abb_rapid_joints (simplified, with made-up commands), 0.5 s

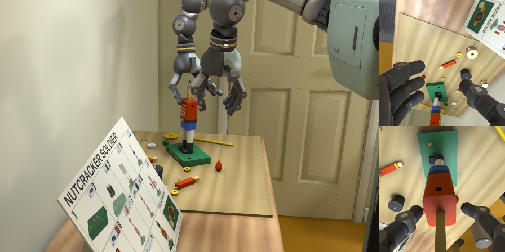R joints 118 38 -125 98 -62 28 -49, 546 -201 212, -7 20 -98, -95 -33 0, 50, tips 0 -34 145, 23 101 130, 0 33 147, -23 102 130. L joints 130 43 -121 110 -64 30 -17, 516 179 302, 3 -24 -97, 100 9 1, 45, tips 0 33 145, 23 -30 146, 0 -30 146, -23 -30 146. Torso joints 778. Base. Camera 668 1179 590, -8 -94 -32, -100 8 2
T_ROB_R: MoveAbsJ [118.0,38.3,-125.0,98.1,-61.6,28.5,-49.2], v10, fine, tool0;
T_ROB_R: g_MoveTo 49.5;
T_ROB_R: Set_thumb [0.0,-34.2,144.5];
T_ROB_R: Set_index [23.0,101.4,130.3];
T_ROB_R: Set_middle [0.0,33.0,146.8];
T_ROB_R: Set_ring [-23.0,101.7,130.0];
T_ROB_L: MoveAbsJ [129.6,43.5,-120.8,110.0,-63.5,29.6,-16.7], v10, fine, tool0;
T_ROB_L: g_MoveTo 45.3;
T_ROB_L: Set_thumb [0.0,32.7,144.7];
T_ROB_L: Set_index [23.0,-30.3,146.3];
T_ROB_L: Set_middle [0.0,-30.3,146.3];
T_ROB_L: Set_ring [-23.0,-30.3,146.3];
Set_torso [778.2];
Set_base [0.0,0.0,0.0];

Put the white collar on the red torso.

T_ROB_R: MoveAbsJ [120.9,38.2,-123.9,97.7,-64.5,31.3,-49.6], v80, fine, tool0;
T_ROB_R: g_MoveTo 49.8;
T_ROB_R: Set_thumb [0.0,-34.4,144.6];
T_ROB_R: Set_index [23.0,102.4,129.5];
T_ROB_R: Set_middle [0.0,32.7,147.0];
T_ROB_R: Set_ring [-23.0,104.2,128.5];
T_ROB_L: MoveAbsJ [129.6,43.4,-120.8,109.9,-63.5,29.7,-16.8], v10, fine, tool0;
T_ROB_L: g_MoveTo 45.0;
T_ROB_L: Set_thumb [0.0,32.1,144.5];
T_ROB_L: Set_index [23.0,-30.3,145.9];
T_ROB_L: Set_middle [0.0,-30.3,145.9];
T_ROB_L: Set_ring [-23.0,-30.3,145.9];
Set_base [0.1,0.1,0.0];
